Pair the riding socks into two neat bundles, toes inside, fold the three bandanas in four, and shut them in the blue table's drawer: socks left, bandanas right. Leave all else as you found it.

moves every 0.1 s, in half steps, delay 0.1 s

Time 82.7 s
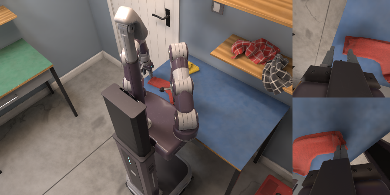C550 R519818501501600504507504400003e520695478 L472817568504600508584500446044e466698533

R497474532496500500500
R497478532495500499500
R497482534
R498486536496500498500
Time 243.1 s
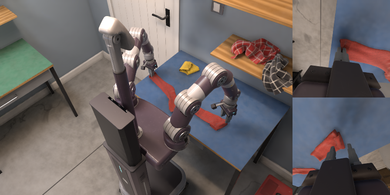C550 R587807457500600500534500406040e554693434 L479825576504600497573495432004e466711540

L502498511
L502498511
L502498511
L503498512
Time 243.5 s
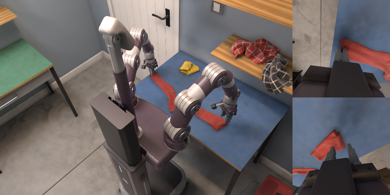C550 R587807457500600500534500406040e554693434 L480825579504600496573495432004e466712541

L504498511
L503498510
L503498512
L502498511
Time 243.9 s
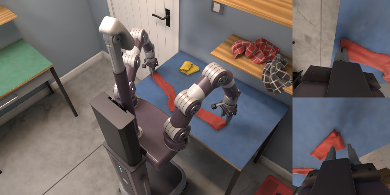C550 R587807456500600500534500406040e554693434 L481825581504600496573495432004e467713542

hold
hold
hold
R485500506500500500497
R470500515500502500492
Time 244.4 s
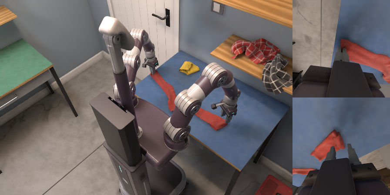C550 R587807457500600500534500406038e554692434 L481825581504600496573495432004e467714542

R455500526500504500500
R445500532500504500495
R441502534500506500500
R442502536500506500495
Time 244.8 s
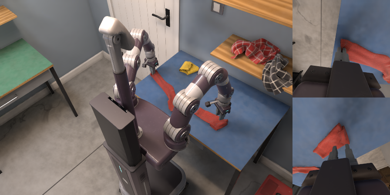C550 R577808463500600500531500405027e548691438 L481825582504600496573495432004e467714542

R441504534501504502500
R441504534501504502494
R441504534501506502500
R442504536501506502495
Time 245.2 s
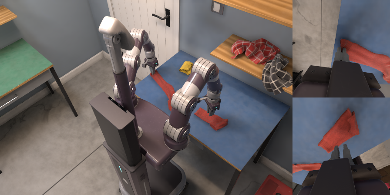C550 R565809470500600500528500404016e542691444 L481825582504600496573495432004e467714542

R442504536501504502500
R442506536503504501497
R444506535503506501500
R444506535500506500494
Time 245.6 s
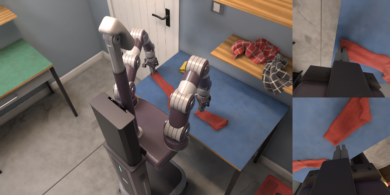C550 R552810478500600500524500403006e535692449 L481826582504600496573495432004e467714542

R443506538500506500500
R443506538501504502500
R443506538
R443506538501502502500
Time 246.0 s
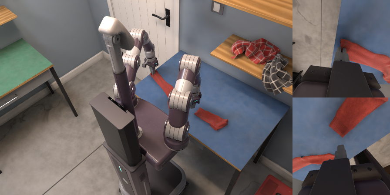C550 R540812486501600500520500402000e528694455 L481826582504600496573495432004e467714542

R441506539
R441506539
R441508539
R441508539
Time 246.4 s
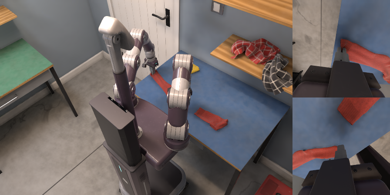C550 R529813494501600499520499402000e522696459 L481826582504600496573495432004e467714542

R441510539
R443512538
R446512538
R450514538
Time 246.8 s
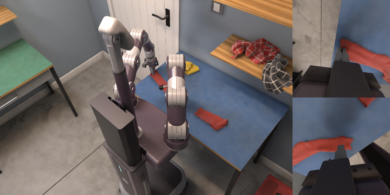C550 R516816502501600499520499402000e515700464 L481826582504600496573495432004e467714542

R455518538
R459520537
R464528534
R472534528
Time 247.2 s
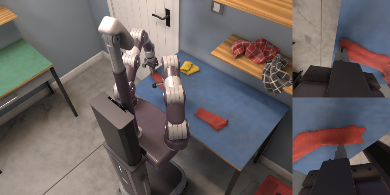C550 R505821511500600500520499402000e508708471 L481826582504600496573495432004e467714542

R481530518
R486522512
hold
R498502501
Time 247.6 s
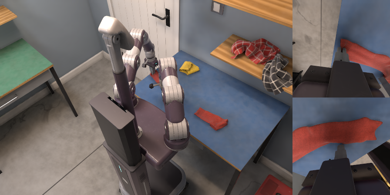C550 R501827515500600500520500402000e506714474 L481826582504600496573494432004e467714542

hold
R499498498
hold
R499500498
R501502497
R501502497
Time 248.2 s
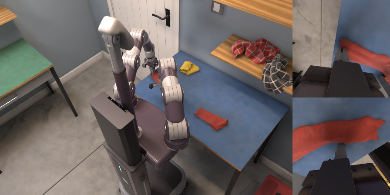C550 R501827515500600500520500402000e506714474 L481826582504600496573494432004e467714542

R501502497
R499502498
R499502498
R499502498
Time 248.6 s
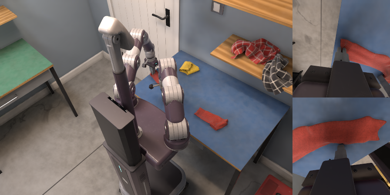C550 R501828515500600500520500402000e506714474 L481826582504600496573494432004e467714542

R502504499
hold
R499502498
R499502498
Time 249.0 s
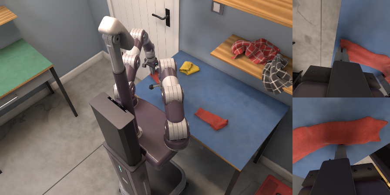C550 R501829515500600500520500402000e506715475 L481826582504600496573494432004e467714542

R499502498
hold
R499502498
hold
R501504497
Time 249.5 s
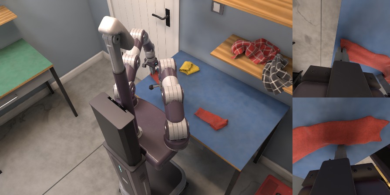C550 R501830515500600500520500402000e506716475 L481826582504600496573494432004e467714542

R503504498
R509502499
R512502500
R512502500
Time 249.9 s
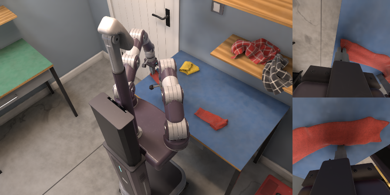C550 R502830516500600500520500402000e507716475 L481826582504600496573494432004e467714542

R512504500
R512502500
R513502499
R513502499
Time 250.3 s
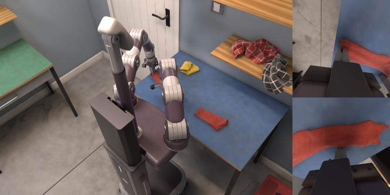C550 R504830516500600500520500402000e508716475 L481826582504600496573494432004e467714542

R512502500
R512502500
R512502500
R512502500
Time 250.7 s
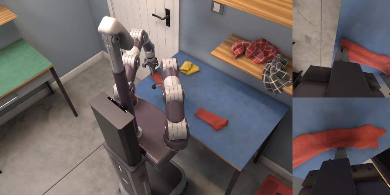C550 R506830516500600500520500402000e509716475 L481825582504600496573494432004e467714542

R512502500
R513502499
R514502501
R514502501
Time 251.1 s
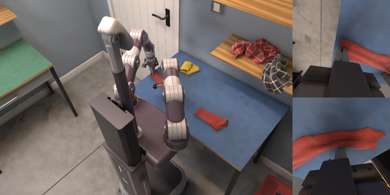C550 R507829517499600500520500402000e510716475 L481825582504600496573494432004e467714542

R516502500
R517504502
R517504502
R520502502
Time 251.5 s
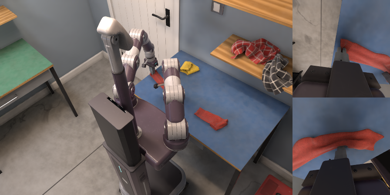C550 R509829517499600500520500402000e511716475 L480825581504600496573494432004e467714542

R520504502
R516504500
R514504501
R514502501
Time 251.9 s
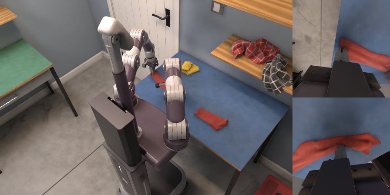C550 R512829518499600500520500402000e513716475 L481825582504600496573494432004e467714542

R514502501
R512504500
R511502498
R511502498
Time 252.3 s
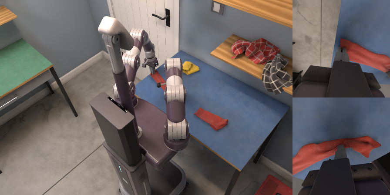C550 R514828518500600500520500402000e514716475 L481826582504600496573494432004e467714542

R509502499
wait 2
R501502497
R501500497
R501492497 L500498496
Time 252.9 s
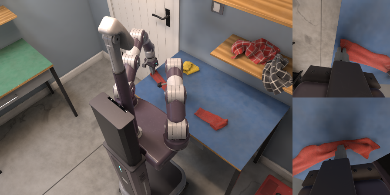C550 R515828518500600500520500402000e515716475 L481826582504600496573494432004e467714542

R501482497 L500498488
R499472498 L501496478
R499464498 L500496472
R498468497 L502496471
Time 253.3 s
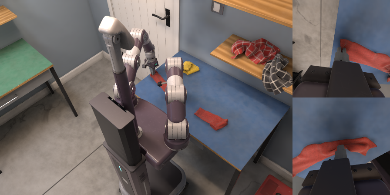C550 R515824518500600500520500402000e514712473 L481826579504600497573495432004e467712541

R501476497500500500516 L504498470
R501484495500506500500 L503500466
R503490489500514500517 L502498467
R503492482500516500500 L502498467
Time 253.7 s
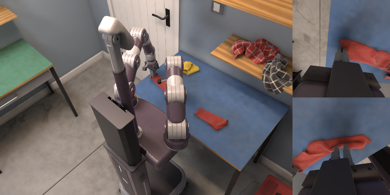C550 R515820518500600500518500402016e514710472 L482826573504600497573495432004e468710539

R505494476500516500512 L503500466
R507496473500516500500 L503500468
R507496473500514500506 L503498473
R506496478500510500500 L502498480
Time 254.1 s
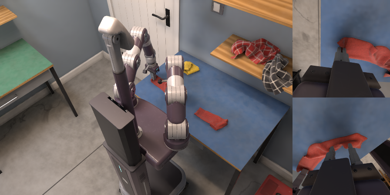C550 R516819513500600500504500400050e515706469 L482826566504600497573495432004e470707536

R503498485499506498500 L500500484
R502500492
R500500496500502500500 L500498496
R501498497 L501498497
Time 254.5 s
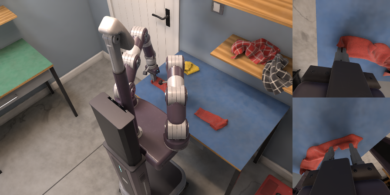C550 R517819511500600500500500400050e515706469 L483826564504600497573495432004e470706536

hold
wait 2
L501498497
R501498497 L502496496
hold
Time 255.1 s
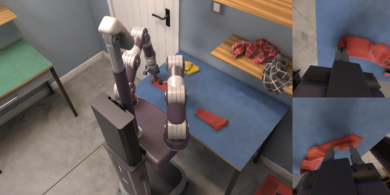C550 R517819511500600500500500400050e516705468 L483826564504600497573495432004e470706536

hold
hold
L499498498
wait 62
R500498496500490500504
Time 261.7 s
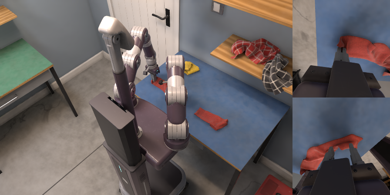C550 R517819510500600500500500400050e516705468 L483826563504600497573495432004e470706536

R500498496500482500503
R500500496500474500500
R500500496500466500500
R500498496500462500500
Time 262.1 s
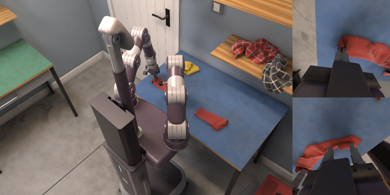C550 R517819510500600500516500401053e516705468 L483826563504600497573495432004e470706536

R500498496500462500503
R501498495500464500500
R501498495501464502500
R501498497501464502500
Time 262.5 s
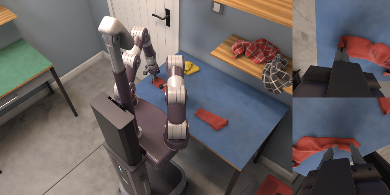C550 R517819510500600500543500410056e516705468 L483826563504600497573495432004e470706536

R501500497502464499503
R500500496502464499500
R500498496500464500500
R500498496500464500500
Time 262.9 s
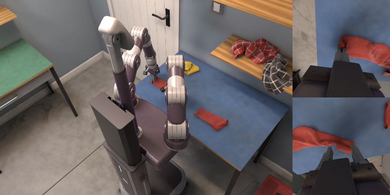C550 R517819509500600501566500425059e516705468 L483826563504600497573495432004e470706536

R501498497500464500504
R501500497500464500500
R500500496500464500500
R500500496500464500500
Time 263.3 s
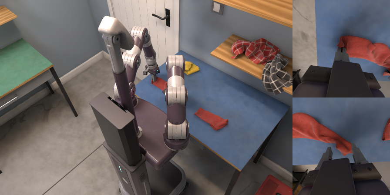C550 R517819509500600501584500446063e516705468 L483826563504600497573495432004e470706536

R499498498500464500503
R499498498500464500500
R500500496500464500500
R500500496500464500500
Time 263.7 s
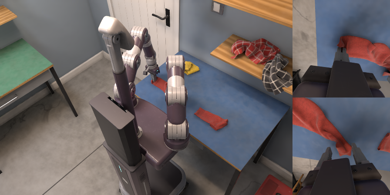C550 R517819509500600500596500471066e516705468 L483826563504600497573495432004e470706536

R501500497500464500504
R501500497500464500500
R501500497500464500500
R499506498500474500500
